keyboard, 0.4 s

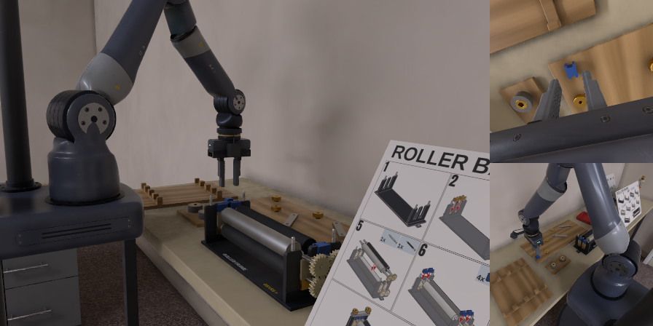R -43 264 1215, -1 100 -1, 92 1 40, 31. Base. Camera 337, 0 17 99, 100 0 0

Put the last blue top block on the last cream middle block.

> f1 s1
